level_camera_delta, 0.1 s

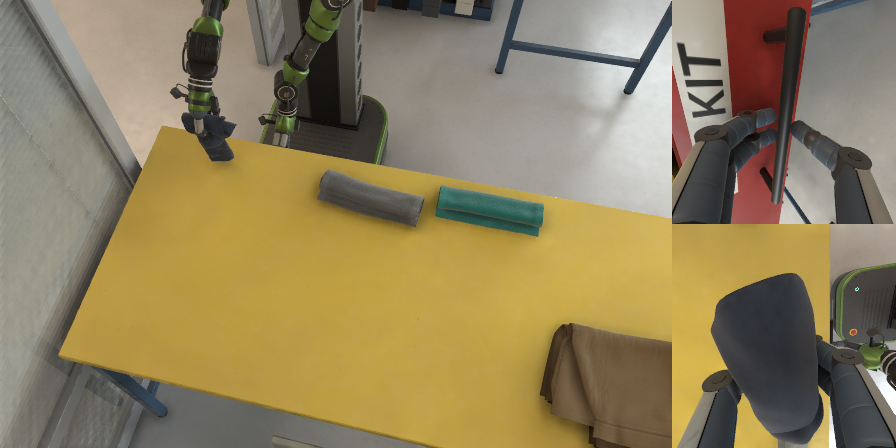R -388 1391 1041, -3 100 -8, 28 8 96, 2, tips 0 -9 144, 12 10 146, -12 11 146. L -227 1648 1110, -19 57 -80, 13 82 56, 13, tips 0 15 146, 12 -16 146, -12 -14 147. Base. Camera 2328, -3 88 47, 100 3 0

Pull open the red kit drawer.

R500500500500500500498t500502499i500499499m500498500 L500500500500500500491t500495500i500505500m500505500
